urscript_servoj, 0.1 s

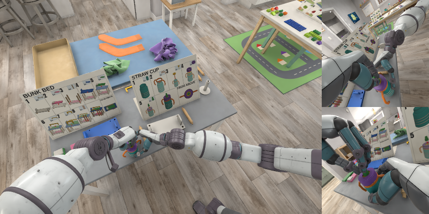R joints 16 21 -35 100 -152 27 -118, 600 71 49, 13 85 -50, 99 -16 0, 52, tips 22 19 153, 30 91 155, 6 93 154. L joints 101 43 -123 103 113 -22 -42, 595 74 143, 1 -6 -100, -18 98 -6, 0, tips 21 -47 153, 30 -66 154, 6 -68 154. Torso joints 554. Camera 312 146 896, 38 -37 -85, -69 -73 1
servoj([0.2726, 0.3588, -0.6060, 1.7491, -2.6538, 0.4651, -2.0578]) # right
rq_move(143) # right
set_thumb([0.022, 0.019, 0.153]) # right
set_index([0.030, 0.091, 0.155]) # right
set_middle([0.006, 0.093, 0.154]) # right
servoj([1.7596, 0.7586, -2.1400, 1.8047, 1.9659, -0.3891, -0.7326]) # left
rq_move(255) # left
set_thumb([0.021, -0.047, 0.153]) # left
set_index([0.030, -0.066, 0.154]) # left
set_middle([0.006, -0.068, 0.154]) # left
set_torso([0.554])

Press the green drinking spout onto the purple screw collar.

servoj([0.2727, 0.3584, -0.6059, 1.7477, -2.6536, 0.4628, -2.0582]) # right
rq_move(174) # right
set_thumb([0.022, 0.046, 0.148]) # right
set_index([0.030, 0.076, 0.151]) # right
set_middle([0.007, 0.083, 0.152]) # right
servoj([1.7595, 0.7598, -2.1409, 1.8059, 1.9649, -0.3884, -0.7320]) # left
rq_move(254) # left
set_thumb([0.019, -0.054, 0.151]) # left
set_index([0.029, -0.065, 0.153]) # left
set_middle([0.006, -0.062, 0.151]) # left
